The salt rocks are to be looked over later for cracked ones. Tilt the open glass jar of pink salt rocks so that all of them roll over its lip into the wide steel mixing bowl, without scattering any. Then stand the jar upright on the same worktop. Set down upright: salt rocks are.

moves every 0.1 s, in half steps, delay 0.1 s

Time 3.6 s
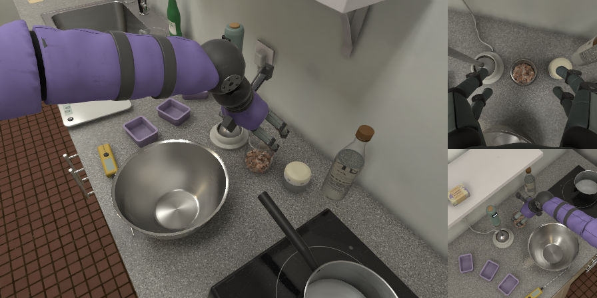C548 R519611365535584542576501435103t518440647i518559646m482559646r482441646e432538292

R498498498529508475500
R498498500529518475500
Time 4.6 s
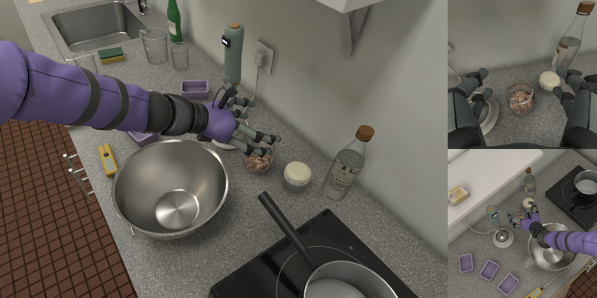C548 R521611366584544531534502406103t518440647i518559646m482559646r482441646e427535293

R503514510497536510500
R503514508498530514500
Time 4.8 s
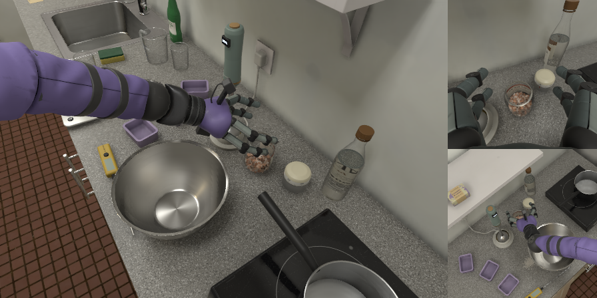C548 R521612367588545516518501402103t518440647i518559646m482559646r482441646e427541297

R502510504499522512500
R500506504499512508500
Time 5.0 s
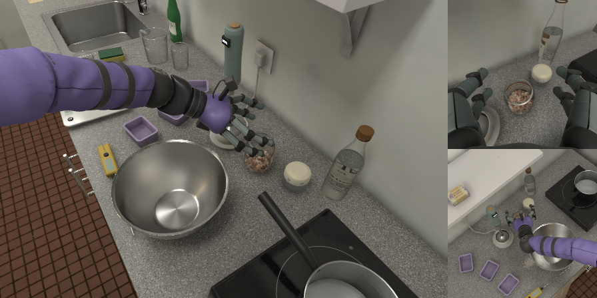C548 R521614368587550505506500400103t518440647i518559646m482559646r482441646e429547300

hold
hold
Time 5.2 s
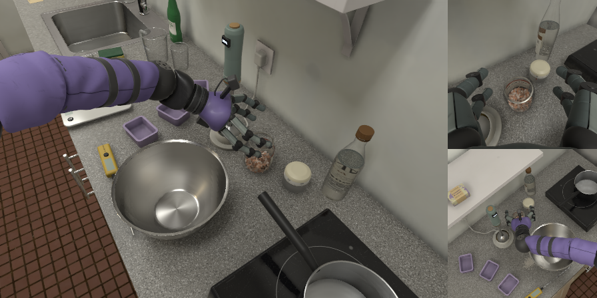C548 R521615368585553501501500400103t518440647i518559646m482559646r482441646e430550301

hold
R502506502500502500500t500506500i500497500m500497500r500503500
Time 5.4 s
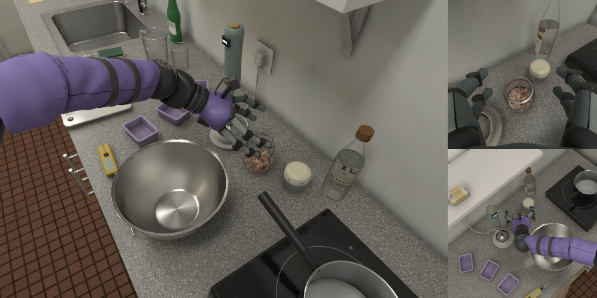C548 R521615368585553500501500400103t518440647i518559646m482559646r482441646e430550301

R503518504500506500500i500495501m500495501r500505501
R505536507500508500500t500514500i500482501m500482501r500518501
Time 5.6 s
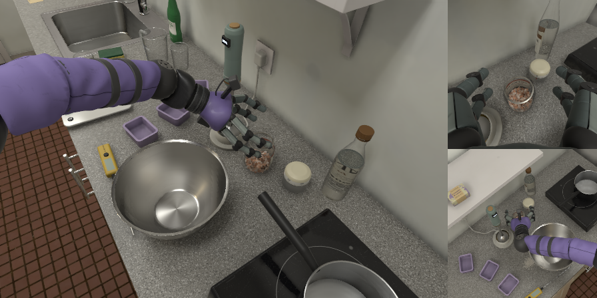C548 R522616368585553499499500400099t518443647i518558646m482558646r482442646e430551301

R507546509500510500500t500501500i500498500m500498500r500502500
R509554507500510500500t500508501i500485500m500485500r500515500
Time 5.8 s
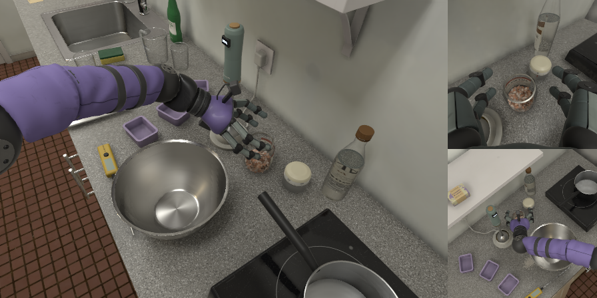C548 R522621369585553496496500400084t518450647i518550647m482550647r482450647e431556303

R509556505500508500500t500495500i500506499m500506499r500494499
R508546503500506498500
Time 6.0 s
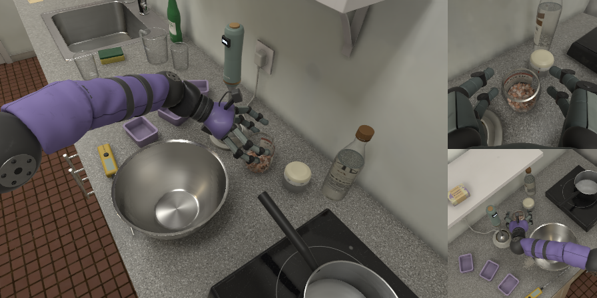C548 R523627370584553493492500400080t518451647i518547647m482547647r482453647e432565305

R506536503
R504526500
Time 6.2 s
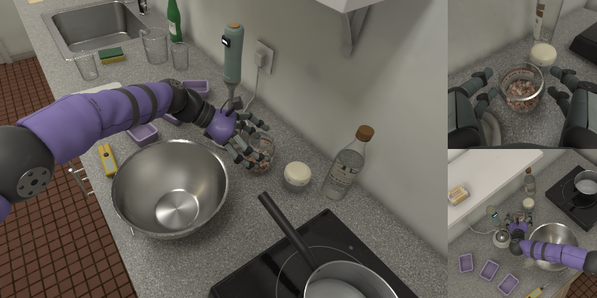C548 R524632370584553491490500401089t518447647i518552647m482552647r482448647e433572306

R502518498
R502508498
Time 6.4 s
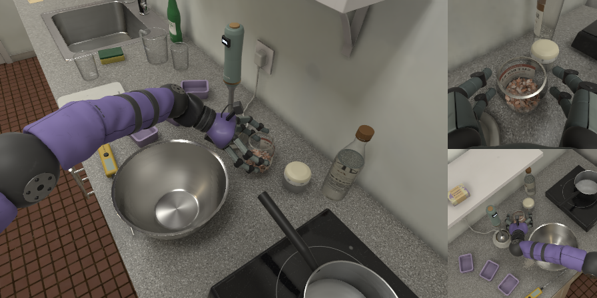C548 R525635370585553491490500401092t518446647i518554646m482554646r482446646e433575306

hold
hold
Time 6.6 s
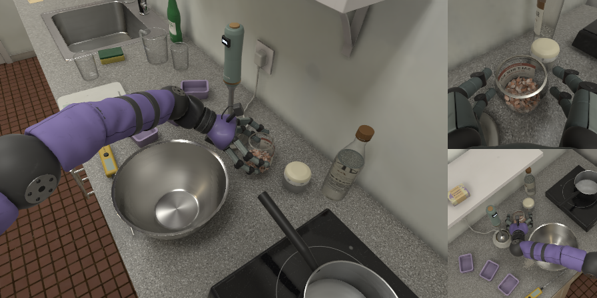C548 R525635370585553491490500401092t518446647i518554646m482554646r482446646e433576307

hold
Rt500508500i500495500m500495500r500505500
hold
Ri500495500m500495500r500505500
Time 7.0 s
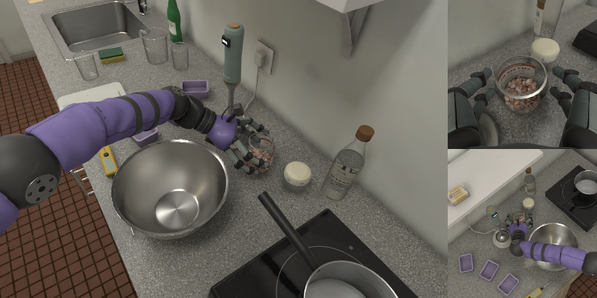C548 R525635370585553491490500401090t518447647i518553646m482553646r482447646e433576306

Rt500501500i500494500m500494500r500506500
Ri500495500m500495500r500505500
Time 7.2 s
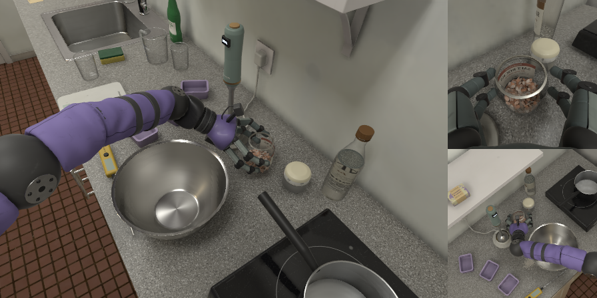C548 R525635370585553491490500401081t518453647i518550646m482550646r482450646e433576306

Ri500495500m500495500r500505500
Rt500502500i500495500m500495500r500505500
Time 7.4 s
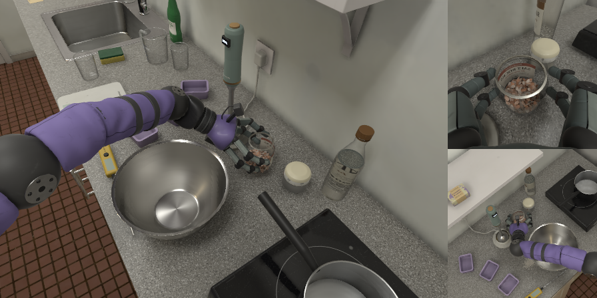C548 R525635370585553491490500401078t518453647i518547646m482547646r482454646e433576306

Rt500503500i500495500m500495500r500505500
Rt500503500i500495500m500495500r500505500
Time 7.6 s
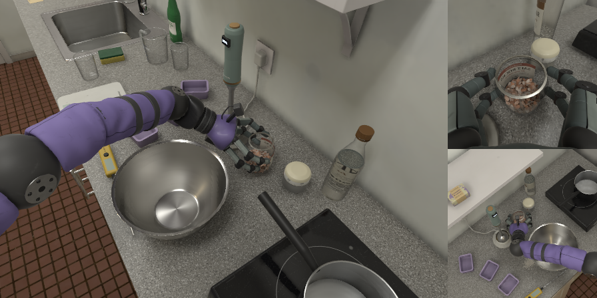C548 R525635370585553491490500401074t518454647i518543646m482543646r482457646e433576306

Rt500504500i500495500m500495500r500501500
Rt500505500i500495500m500500501
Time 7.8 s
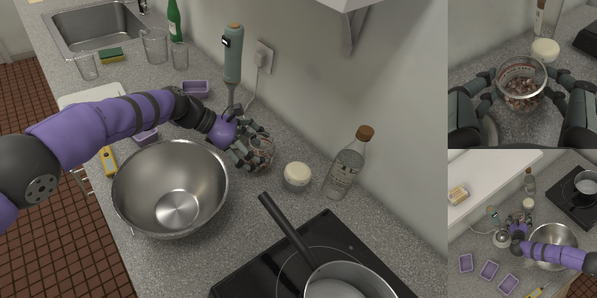C548 R525635370585553491490500401069t518456647i518541646m482542646r482457646e433576306

Rt500505500i500495500m500501500
Rt500505500i500501500
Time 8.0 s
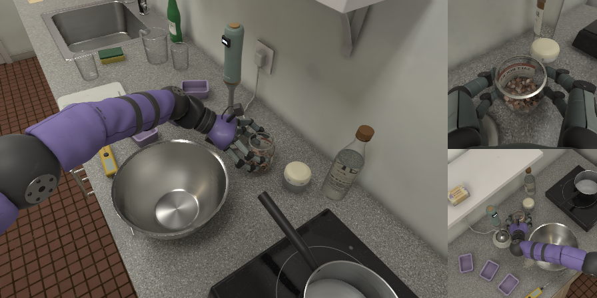C548 R525635370585553491490500401065t518458647i518539646m482542647r482457646e433576306

Rt500509499i500486498m500485498r500515499
Rt500519496i500470493m500469494r500530494
Rt500527493i500458486m500458488r500540489
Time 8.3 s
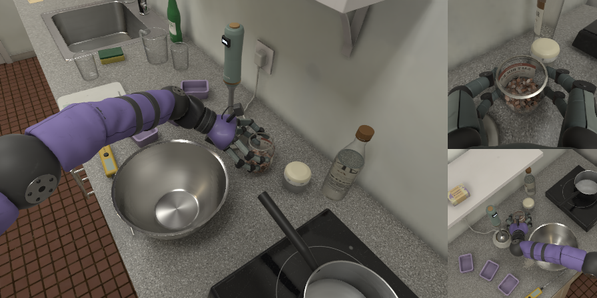C548 R525635370585553491490500401062t518461647i518539646m482541646r482459646e433576306

R500494500
R500484500r500540489
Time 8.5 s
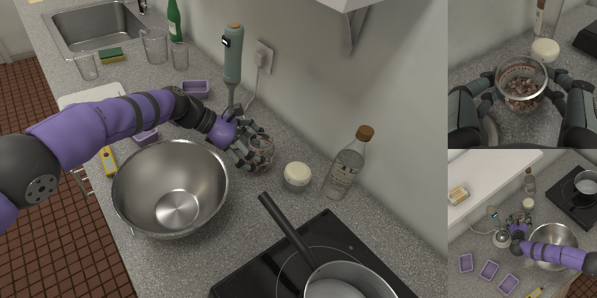C548 R525635370584553491490500401058t519463646i518537646m482540646r482459646e433576306

R500466500t500524494
R500444500
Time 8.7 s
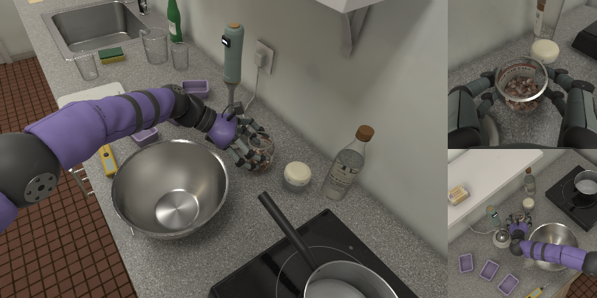C548 R525634370584553491490500401058t519463646i518537646m482540646r482460646e433575306

R498426498502500500500
R497414494
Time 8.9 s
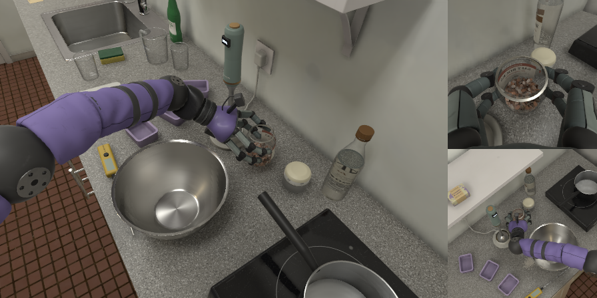C548 R525627370585553491490500401058t519463646i518537646m482540646r482460646e433571306

R491406489502496500500
R484410484502488498500
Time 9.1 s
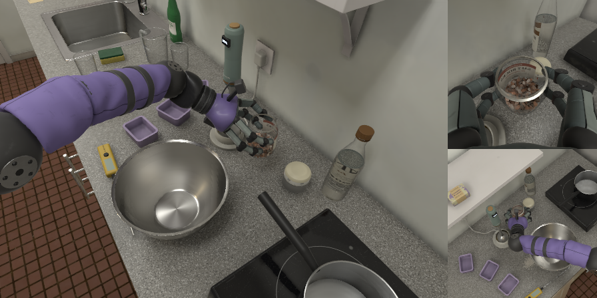C548 R525617369584553492491501400058t519463646i518537646m482540646r482460646e433564304

R476422481500482496500
R471440476497478496500
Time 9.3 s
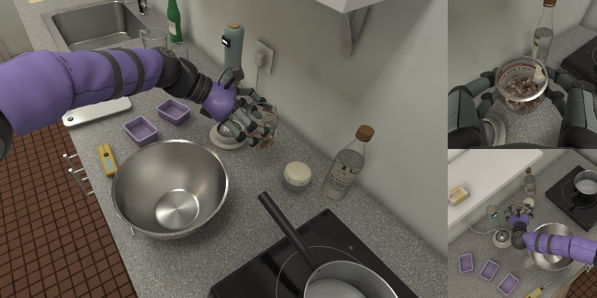C548 R523607367585552498496502400058t519463646i518537646m482540646r482460646e432552300

R465456472491476495500e464408461
R458468467489472495500
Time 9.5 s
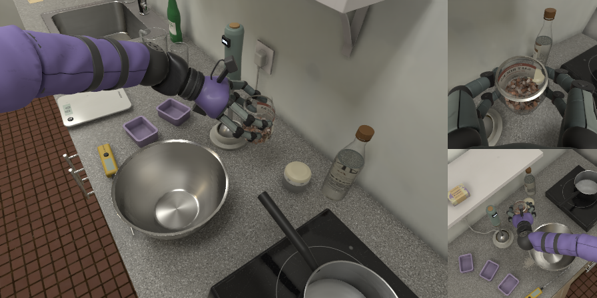C548 R519602365586550504505499400058t519463646i518537646m482540646r482460646e429540296

R452478466485468494500
R448486460481466492500
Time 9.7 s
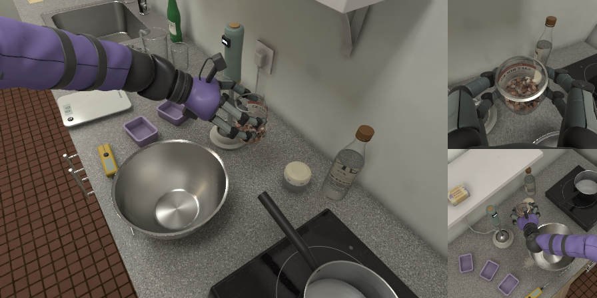C548 R514599361587548512517494402058t519463646i518537646m482540646r482460646e424531291

R443494457479464487500
R439502452478464485500
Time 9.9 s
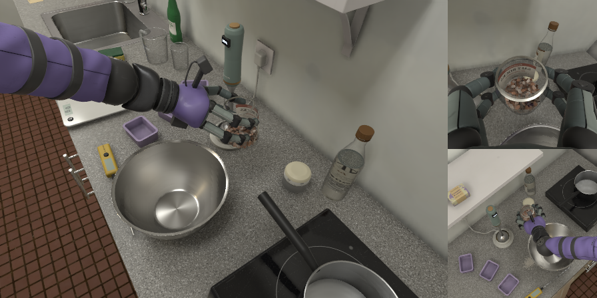C548 R508598357586546521530486406058t519463646i518537646m482540646r482460646e420523287

R439508450476464485500
R437512452474464485500
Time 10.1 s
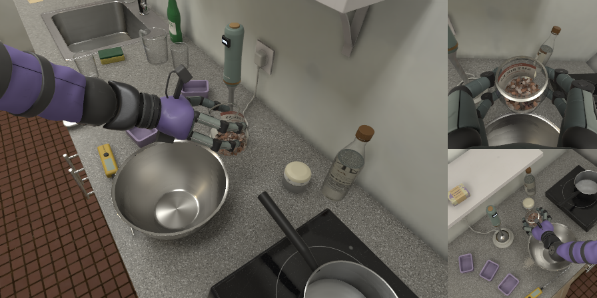C548 R501598352585543529542476413058t519463646i518537646m482540646r482460646e416517282

R437514454472466481500
R439518456470468478500
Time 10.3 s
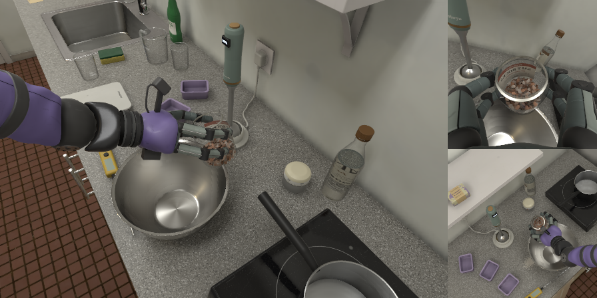C548 R494600346584541537552464422058t519463646i518537646m482540646r482460646e413512278

R442522459470470478500
R446524459468472478500
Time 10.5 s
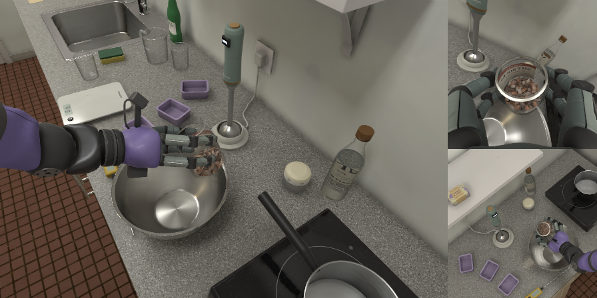C548 R487602342582538542557451434058t519463646i518537646m482540646r482460646e411510275

R454526464470478480500
R465526474474484483500
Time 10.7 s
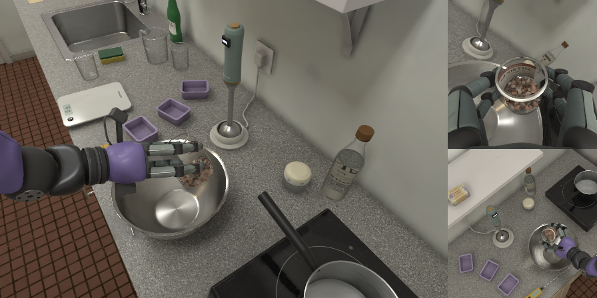C548 R482605337581537546558439446058t519463646i518537646m482540646r482460646e410509274

R476522483477488487500
R485516488485494492500
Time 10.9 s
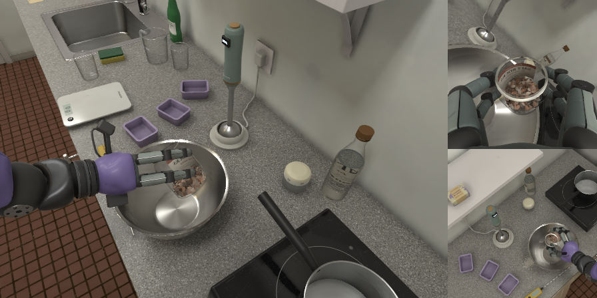C548 R478608335580536548557431456058t519463646i518537646m482540646r482459646e409509275

R493508495493498495500
hold
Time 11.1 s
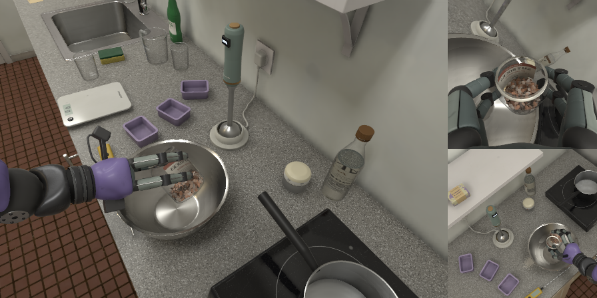C548 R477610334580536547556427460058t519463646i518537646m482540646r482459646e409510276

R500500500
R500498498500500500500
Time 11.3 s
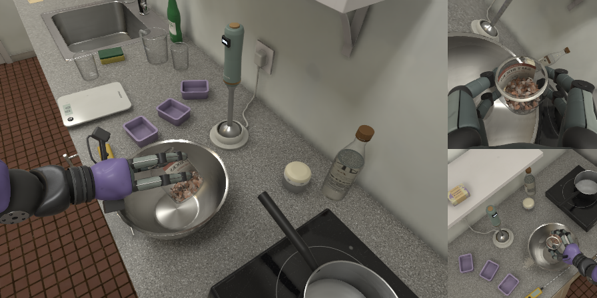C548 R477610334580536547556427461058t519463646i518537646m482540646r482459646e409510277

hold
hold
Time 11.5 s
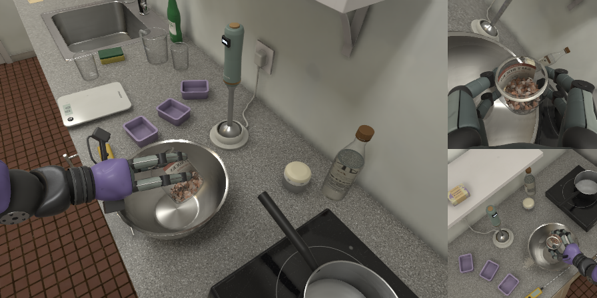C548 R477610334580536547556427461058t519463646i518537646m482540646r482459646e409510277

R500498500494498497500
R500500500489494495500
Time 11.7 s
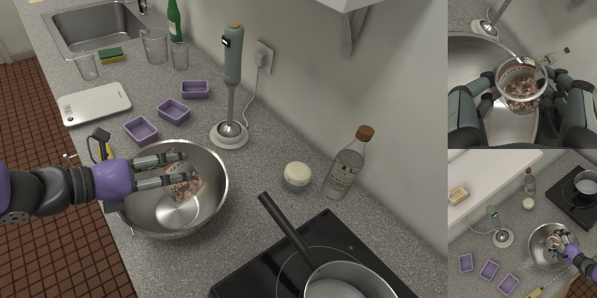C548 R477610334580536547556426461058t519463646i518537646m482540646r482459646e409510277

R502500500479490489500
R504500498470488484500
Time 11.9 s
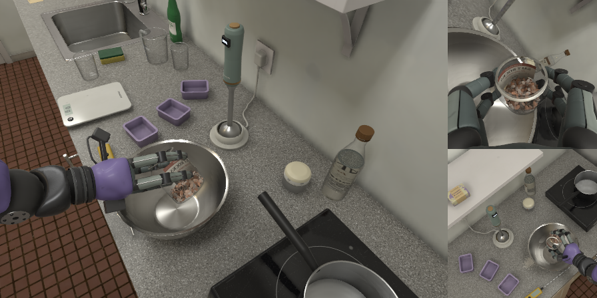C548 R477610334580537548555423467058t519463646i518537646m482540646r482459646e409510277

R504500500462484479500
R504500500456480477500
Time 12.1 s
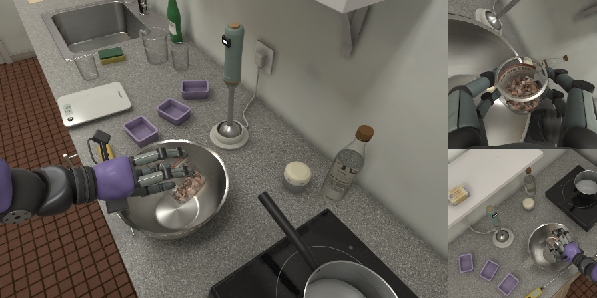C548 R478610334580537547550416481058t519463646i518537646m482540646r482459646e408510278

R506500501454478476500
R506498503455478474500
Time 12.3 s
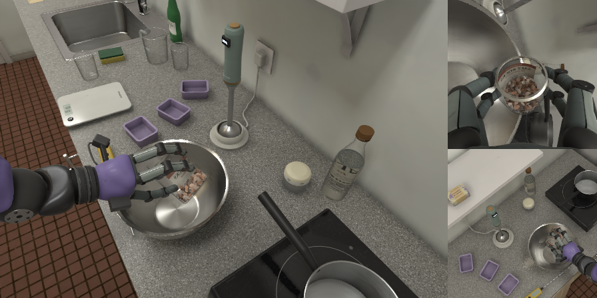C548 R478610334580538547543410500058t519463646i518537646m482540646r482459646e407511279

R506498503455478474500
R504498500455480472500
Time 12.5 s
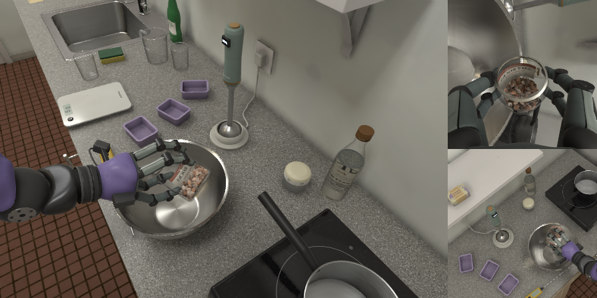C548 R479610335579538547533408519058t519463646i518537646m482540646r482459646e405511279

R504496500457480471500
R504492502457480471500
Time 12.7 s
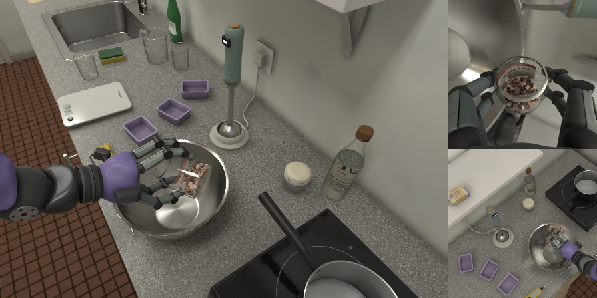C548 R480610335580538547521410537058t519463646i518537646m482540646r482459646e404511281

R504488502459480471500t500528493i500459486m500458486r500542487e476504511
R502486502461482471500
